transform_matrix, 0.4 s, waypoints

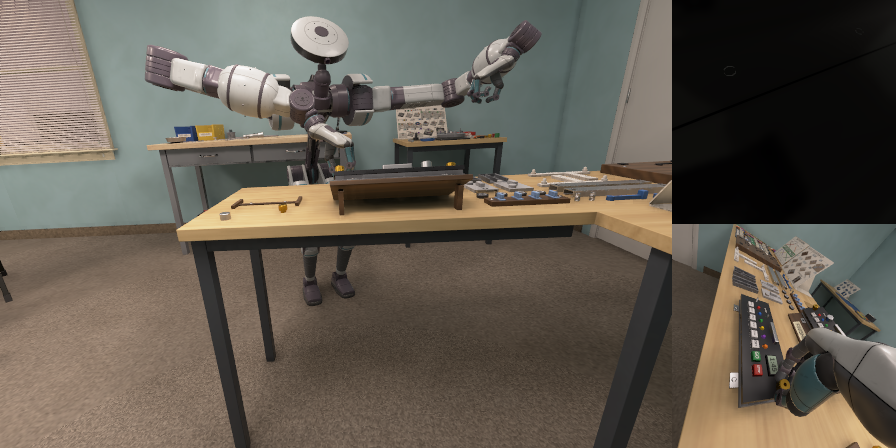R 638 -91 812, 4 2 -100, 79 62 4, 10, tips 22 41 153, 34 73 154, 8 71 154. L 521 570 1019, -1 0 -100, 33 94 0, 4, tips 25 -41 134, 26 -75 135, 9 -54 93. Base. Camera 1579 -406 969, -91 28 -31, 31 95 -5
right matrix: -0.617 0.786 0.035 0.638 0.787 0.617 0.023 -0.091 -0.004 0.042 -0.999 0.812; gripper: 0.010; thumb: 0.022 0.041 0.153; index: 0.034 0.073 0.154; middle: 0.008 0.071 0.154
left matrix: -0.945 0.328 -0.008 0.521 0.328 0.945 0.004 0.570 0.009 0.001 -1.000 1.019; gripper: 0.004; thumb: 0.025 -0.041 0.134; index: 0.026 -0.075 0.135; middle: 0.009 -0.054 0.093
base: 0.000 0.000 0.000

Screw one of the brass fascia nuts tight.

right matrix: -0.057 0.997 0.044 0.637 0.998 0.057 -0.005 -0.090 -0.007 0.043 -0.999 0.812; gripper: 0.000; thumb: 0.025 0.070 0.142; index: 0.031 0.059 0.148; middle: 0.008 0.058 0.147
left matrix: -0.945 0.328 -0.008 0.521 0.328 0.945 0.003 0.570 0.009 0.001 -1.000 1.018; thumb: 0.025 -0.040 0.134; middle: 0.009 -0.055 0.092
